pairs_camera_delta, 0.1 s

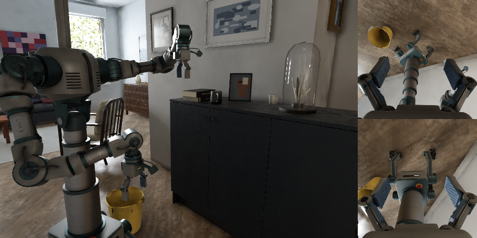R -168 286 859, 1 97 22, -46 20 -86, 96. L 21 -206 1126, 1 97 22, 36 20 -91, 96. Base. Camera 1189, 0 -98 -22

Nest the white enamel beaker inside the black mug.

R: position x=+1 y=+0 z=+0 rotation rx=-0.1 ry=+0.0 rz=+0.1 | L: position x=+1 y=+0 z=+1 rotation rx=-0.1 ry=+0.0 rz=+0.1 | base forward=+48 left=+22 turn_left=+1.6
